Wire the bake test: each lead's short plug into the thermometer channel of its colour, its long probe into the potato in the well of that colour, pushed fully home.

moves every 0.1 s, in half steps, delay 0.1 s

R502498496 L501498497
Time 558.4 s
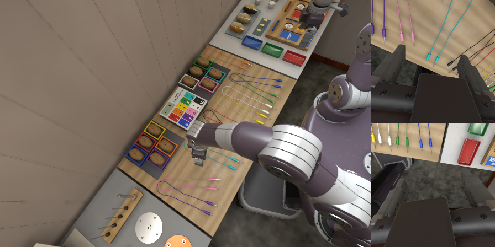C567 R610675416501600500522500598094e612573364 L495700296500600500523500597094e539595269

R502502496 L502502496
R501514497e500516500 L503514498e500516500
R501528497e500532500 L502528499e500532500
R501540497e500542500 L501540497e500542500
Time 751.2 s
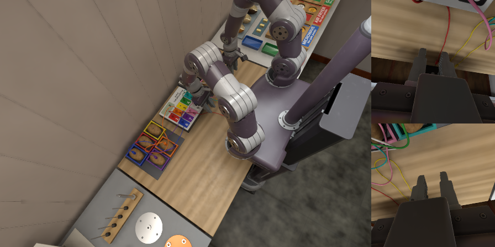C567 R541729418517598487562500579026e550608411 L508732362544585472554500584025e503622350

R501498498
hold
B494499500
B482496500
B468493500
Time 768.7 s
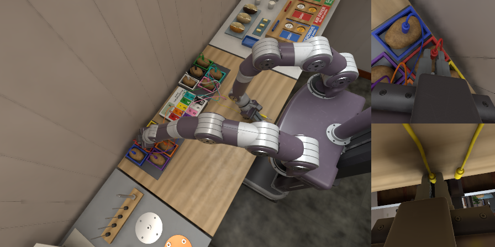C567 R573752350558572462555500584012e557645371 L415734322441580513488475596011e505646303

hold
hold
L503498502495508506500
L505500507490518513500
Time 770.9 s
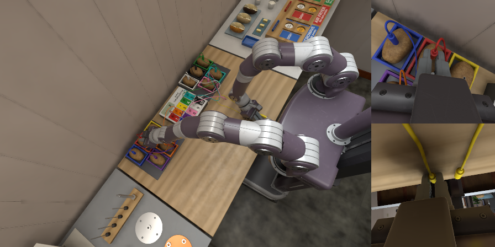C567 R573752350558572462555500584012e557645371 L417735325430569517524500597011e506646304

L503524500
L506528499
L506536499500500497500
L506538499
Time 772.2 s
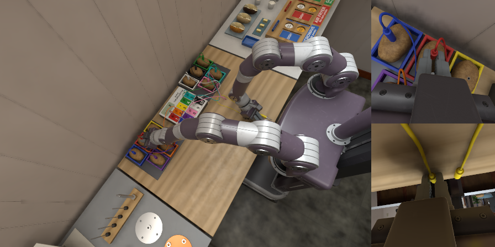C567 R573752350559571462555500584012e557645371 L417739325430570517524500597011e505650304

R484464508504490514500
R465442508505482519500
R454434507505480522500
R469456504503486515500
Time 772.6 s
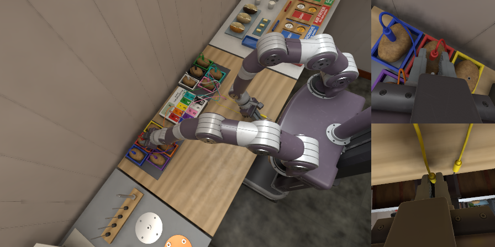C567 R568745351554578468548502588012e560636369 L416740325431570517524500597025e505650304

hold
R502498501
hold
R483486502502494507500 L511484499499500494500
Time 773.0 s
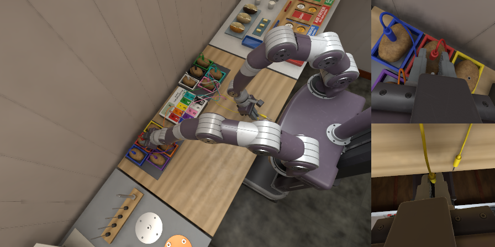C567 R564739352551582473542504590012e563630367 L417740325431570517524500597025e505650304

R456464504505484519500 L525464497496500486500
R452460503505484522500 L531458496495500483500
R466474501506490515500 L530470498497500488500
R475484503504492511500 L525480494496500489500
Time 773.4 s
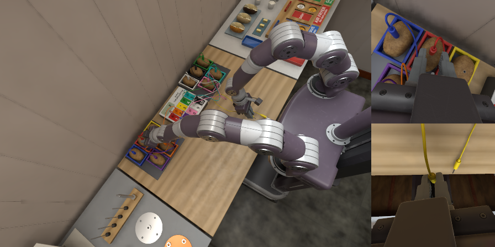C567 R557734352544587479534506594012e566624365 L420734325436575516524500597025e507642304

R478488503501494508500e512498497 L524482496499500489500e504474498
R480488502502494507500 L526484500499500489500
R482486501504494508500 L526482500499502489500
R482486501503494510500 L525480497499502492500
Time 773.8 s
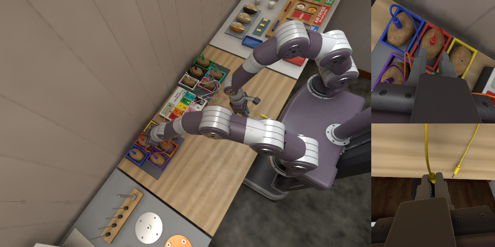C567 R551731353539591483529505596012e569623364 L425731324442580514524500597025e509636304

R468482502503492512500 L539480495497502488500
R438472504507486521500 L573474491494502475500
R412464505509482527500 L603470489490502467500
R401462506509482530500 L616474489490502464500
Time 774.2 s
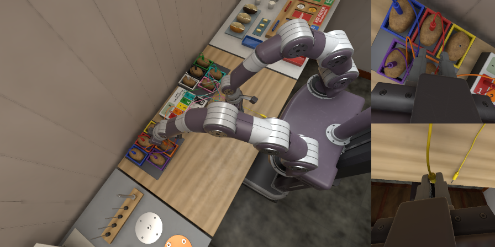C567 R542727353530595489521505598012e570621362 L435726323452587513525499597025e513629303

R395466506511482531500 L618484489490504464500
R389470509511484531500 L618492489490504467500
R387474510506488531500 L620496488490504467500
R388478513502492530500 L620500487491506470500
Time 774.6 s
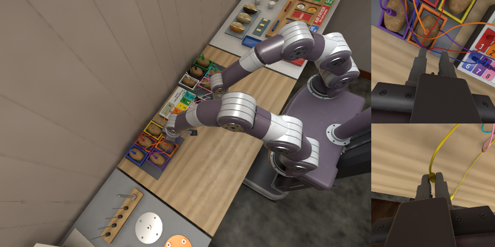C567 R519719355509600499508500600012e568621360 L460722320475597507527500596025e523617303

R388482516499494530500 L620504490492508471500
R389488522499496530500 L620508490491508473500
R392494524498496532500 L618510489490508474500
R400500526500496536500 L617512491491508475500
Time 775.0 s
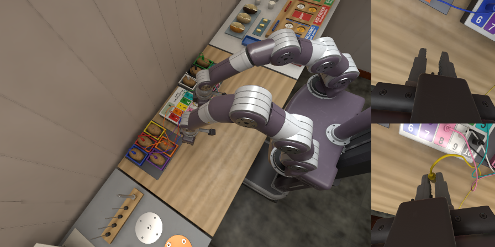C567 R493715358489599500503500600012e562629362 L485723318496600502532499595025e530611303

R411504529500498538500 L617514491492510478500
R427508531501500537500 L617516491492512481500
R448508527502500530500 L613516490494514482500
R476504514 L599516491494514485500
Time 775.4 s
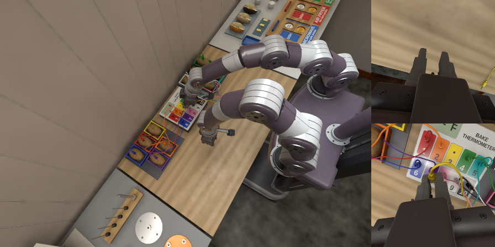C567 R473716364464593500500500600012e558636365 L510726316512599496539500592025e536608305

R496500505 L576514494493512489500
L541508497
L513500500500502497500
L503498500
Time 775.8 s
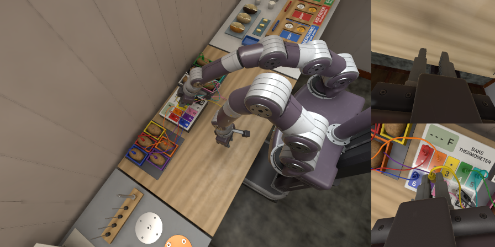C567 R470717366458591500500500600012e558637366 L526729315518598490547500589025e539608308

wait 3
R504498501
R504498501
R504498501
hold
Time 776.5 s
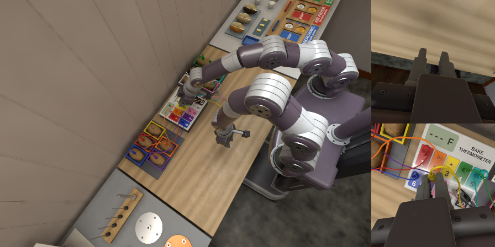C567 R470717366458591500500500600012e558637366 L526729314519598491547499588025e539608308

hold
R502502530502504514500
R499512556502506527500
R504538549504504534500
R509562530504502537500
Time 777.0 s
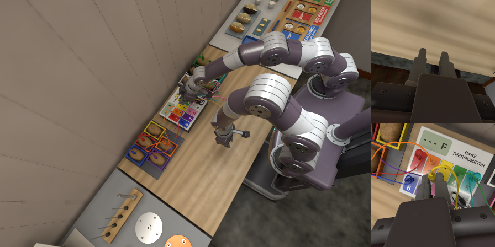C567 R470718372450586502502499600012e559635368 L526729314519598491547499588025e539608308

R510568513505500535500
R508562506505498529500
R499540504504498518500
R490520503
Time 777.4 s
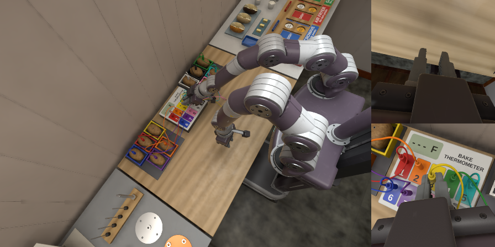C567 R471732376430571504503497600012e558641370 L526729314519598491547499588025e539608308

R482508506
R479502507
R486504504
R496506502
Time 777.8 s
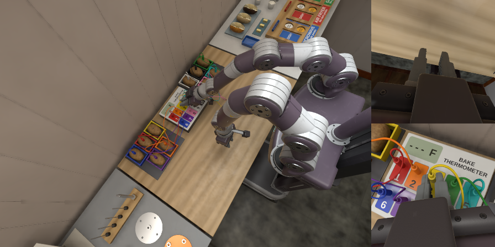C567 R467735377428570504502496600012e556646371 L526729314519598491547499588025e539608308

R502512501500502500500
R504518501
R504522501
R504526501
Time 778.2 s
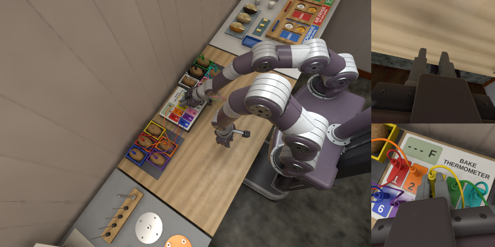C567 R466738377428569505503496600012e556649371 L526729314519598491547499588025e539608308

R506530502
R507536501
R507532501
hold
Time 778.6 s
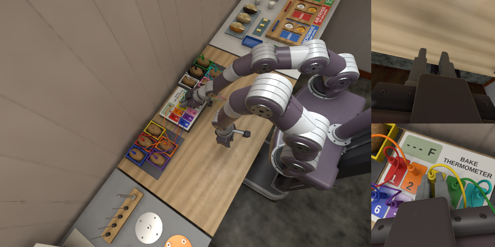C567 R466739377426567505503496600012e555651371 L526729314519598491547499588025e539608308

hold
R507528501
R504514501
R504500501
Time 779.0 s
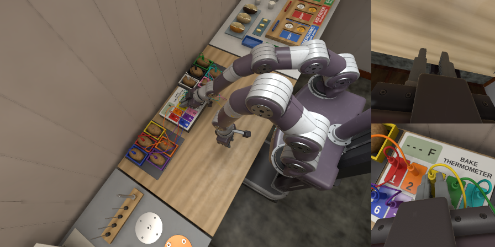C567 R466739377426567505503496600012e555651371 L526729314519598491547499588025e539608308

R503498500
hold
hold
R503496500500500500514
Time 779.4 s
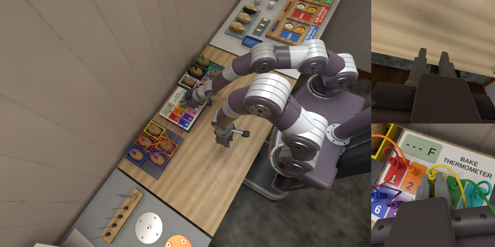C567 R466739377428569505503496600012e555650371 L526729315519598491547499588025e539608308

hold
hold
hold
R503498500
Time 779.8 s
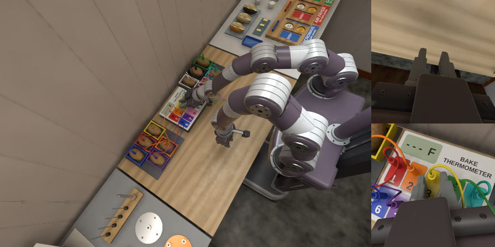C567 R466739377428569505503496600025e555650371 L526729315519598491547499588025e539608308

hold
R510488500500500497500
R524466501499500492500
R548450504500502484500
R572444509499504479500
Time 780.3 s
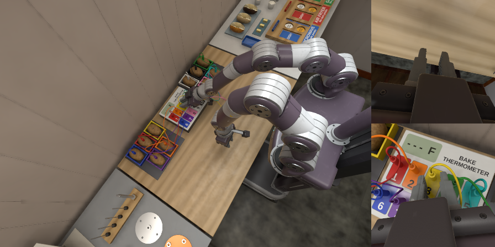C567 R468736377430571505503497600026e557645371 L526729315519598491547499588025e539608308

R590448512497504475500
R603458518497506472500
R609470523497508472500
R613478525497510472500
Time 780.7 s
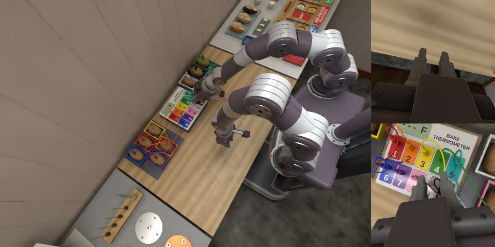C567 R486725380444582505506498600026e566628372 L526729314519598491547499588025e539608308

R615484525495510471500
R617490523495510471500
R618496525495512471500 L513492513501500498500
R617500526495514471500 L531478538501502493500
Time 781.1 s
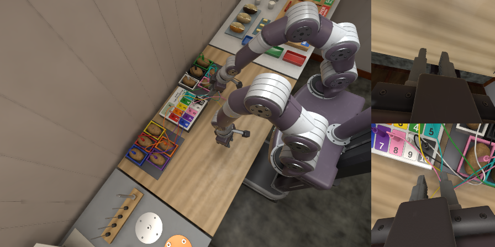C567 R511722385462592506513499599026e577616374 L526729315519598491547499588025e539608308

R619502527494516472500 L551474561499504489500
R619506527492516471500 L566480578498508486500
R617508529492518471500 L573488586497510485500
R616510528492520471500 L573494588497508485500
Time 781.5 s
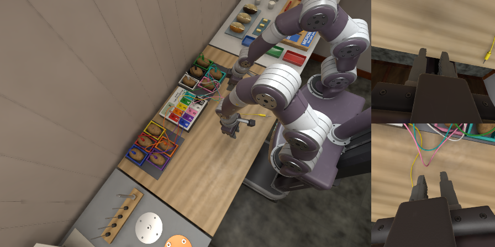C567 R536722390481598504523500597026e585610378 L536725326525596489550497587025e545607314

R614512527491524473500 L573498588495506483500
R614514527491526473500 L573502586492506484500
R610514526490528474500 L573508586491504485500
R604514524490530477500 L573514586491500485500
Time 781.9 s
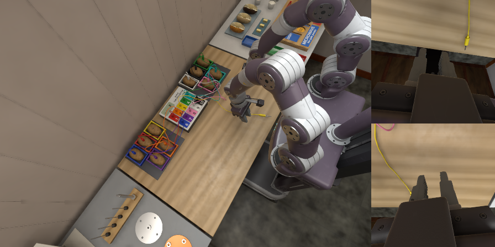C567 R561725396501600499540500592026e591608383 L551724346535592482554496584025e550611328

R591514521491530480500 L566524575488496486500
R576512517491526483500 L552536559489494489500
R554508509493518487500 L533532539493494492500
R526504503498510493500 L516516515498496496500
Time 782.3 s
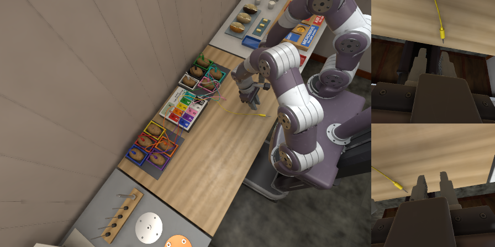C567 R580728401514598489558501581026e594609391 L564730362543586474553500585025e554622343

hold
hold
hold
hold
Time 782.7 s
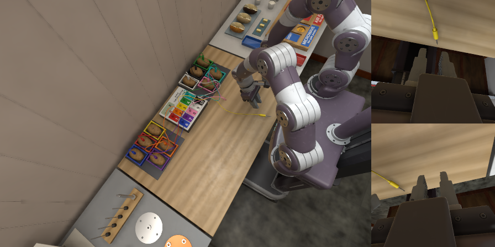C567 R583729402517598487562500579026e595609393 L566732364545585473552500586025e555624345

hold
R497500498 L497500498
hold
hold
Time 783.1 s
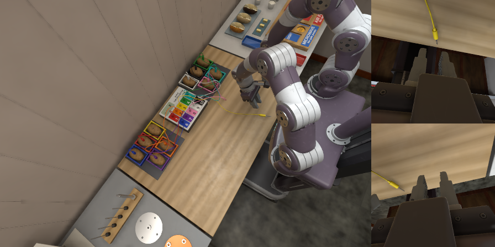C567 R583729402517598487562500579026e595610393 L566732365545585474552500586025e554624345

hold
hold
L524526489498488496500
L545554479496476489500
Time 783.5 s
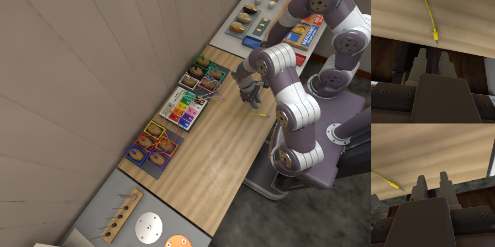C567 R583729402517598487562500579026e594610393 L566733364545585474550499586025e554624345

L549568477496470486500
L543572481496468486500
L528562487496472489500
L515548491498478493500
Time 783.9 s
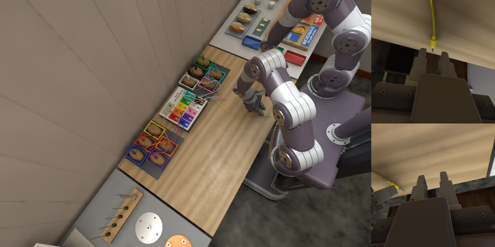C567 R583729402517598487562500579026e594610393 L576748360558579481531500595025e552635350

L507530495498488496500
L502514497
L501506498
hold
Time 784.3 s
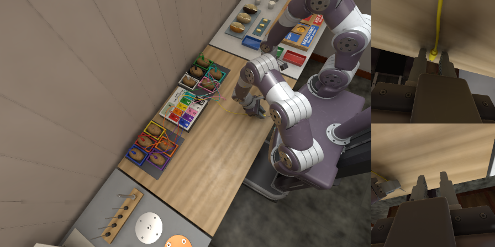C567 R583729402517598487562500579026e594610393 L577753360562577485523500597025e549642352

hold
L500502497502500501475
hold
hold
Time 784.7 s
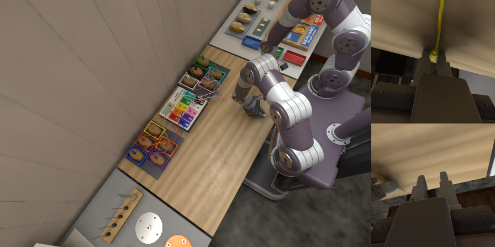C567 R583729402517598487562500579026e594610393 L577753359562577485524500597011e549642351

R501498498
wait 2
L495476506503502502500
L489450511505508507500
L484424513507512511500
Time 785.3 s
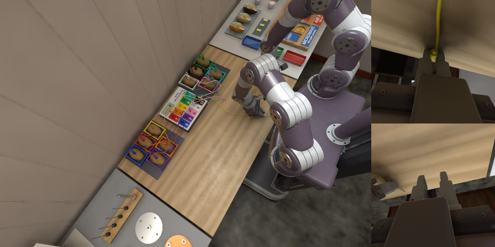C567 R583729402517598487562500579026e594610393 L577752360561578486524499597011e549640351

L481410518508514512500
L481406521509518515500
L481410521509522517500
L482422519509524520500
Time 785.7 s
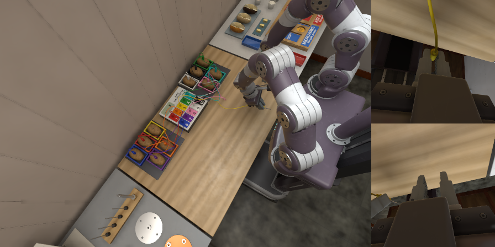C567 R583729402517598487562500579026e595610393 L573733364552584485534496594011e555623343

L485430516510526523500
L486434514512524527500
L486436514512524527500
L487436513513524526500
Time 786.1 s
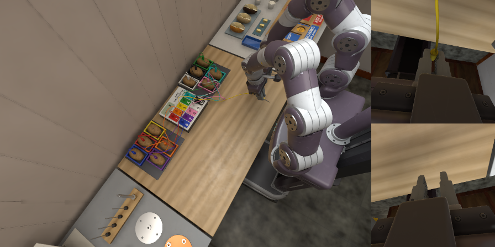C567 R583729402517598487562500579026e594610393 L569718369533593485552496586011e563611335

L486436512513522526500
L484438510515520527500
L484434510515518527500
L480422509519512521500
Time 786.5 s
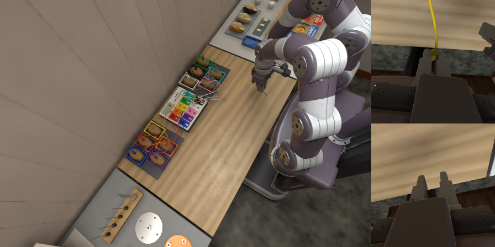C567 R583729402517598487562500579026e594610393 L565704372511599491566499575011e570602325

L471410508526506515500
L464404500530500511500
L461402492529496508500
L455404480527492508500
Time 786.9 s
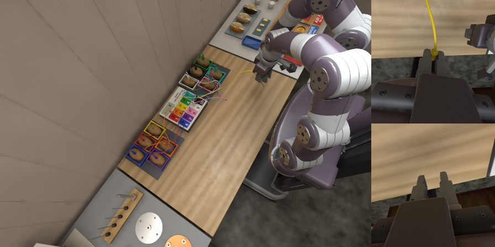C567 R583729402517598487562500579026e594610393 L559685374498600510570494571011e573595308

L450412466525488510500
L443426450523484510500
L437440438517480511500
L431454430511476509500
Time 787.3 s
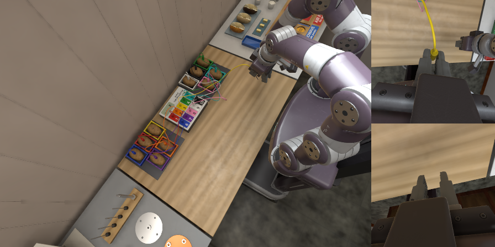C567 R583729402517598487562500579026e594610393 L548666367490595529565484574011e577591288

L426466426508472509500
L423474424505468509500
L421480422503466510500
L422484421501466508500
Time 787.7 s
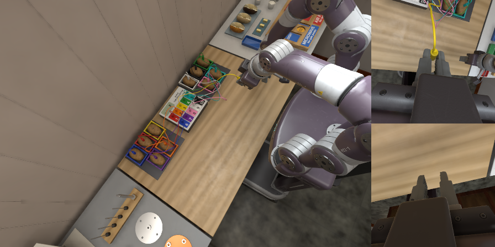C567 R583729402517598487562500579026e594610393 L532657351478592534550481584011e585592277

L423484416499466507500
L425484415498466509500
L425486415497466508500
L425492415495466503500
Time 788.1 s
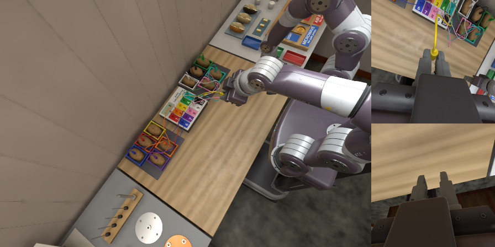C567 R583729402517598487562500579026e594610393 L515654333465590528529482594011e591593278

L427502414493466499500
L435522415491470493500
L445546421488476486500
L462574439489484479500
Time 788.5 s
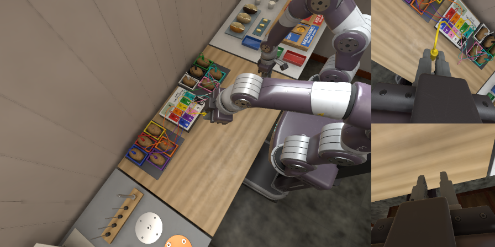C567 R583729402517598487562500579026e594610393 L500654315462591515506486599011e587592284

L474596462489492476500
Re501500498 L481606479489498479500e410500520
L481608495494504485500
L475604509498508496500
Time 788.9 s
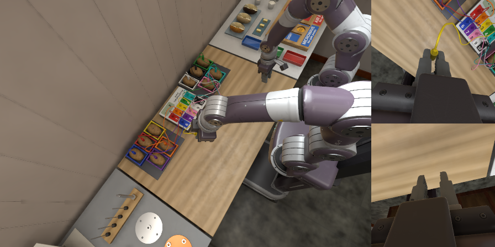C567 R583729402517598487562500579026e595610392 L493673306477597505498494600011e570592289

L467598520499512507500
L448582533501516511500
L431564545501516511500
L419544554501516511500
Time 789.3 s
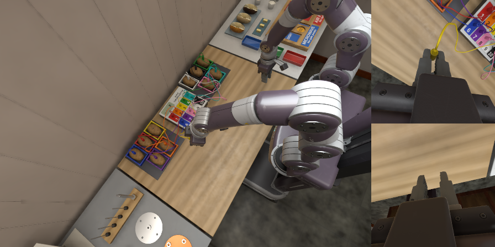C567 R583729402517598487562500579026e595610392 L484694310476597506507495600011e553596293

L411528557500516513500
L410522556500516513500
L410522556503516512500
L411530554503514512500
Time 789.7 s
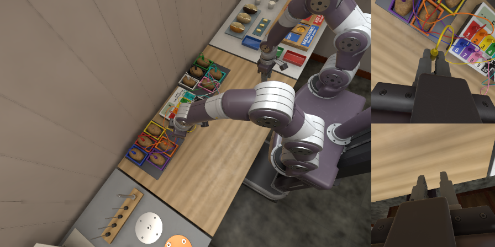C567 R583729402517598487562500579026e595610392 L465701321469595509519497598011e536605300

L413542551502512514500
L417554547502512514500
L422560540501510511500
L428556533501508511500
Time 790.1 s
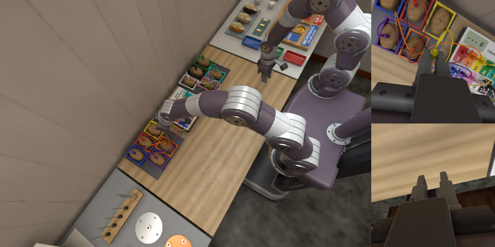C567 R583729402517598487562500579026e595610392 L446710332463592513529498596011e522618306

L439546526501506511500
L466528514
hold
hold
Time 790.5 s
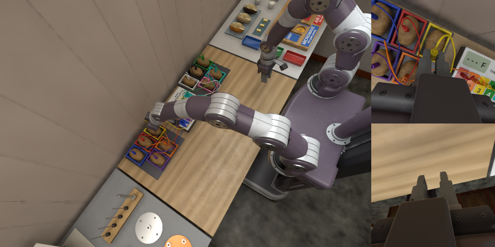C567 R582729402517598487562500579026e595610392 L433720338458589515533499594011e513630310

hold
hold
L500500500
Re508506493 L495502503502502507500e503512500
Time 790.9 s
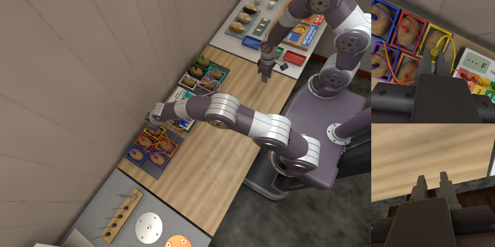C567 R583729402517598487562500579026e595610392 L433720338457589515533499594011e513631310

L488506508505502517500
L487514513509502525500
L486520517509504530500
L489526514510504529500
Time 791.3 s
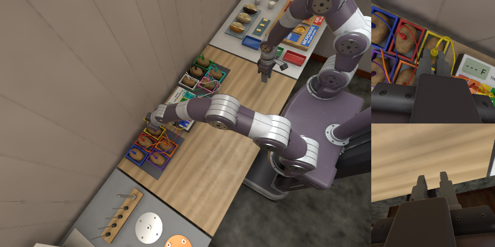C567 R583729402517598488562500579026e596610391 L430722340448583519534500594011e514633310

L494524508507502523500
L498520503506502518500
L500518503508502516500
L500520503506502518500
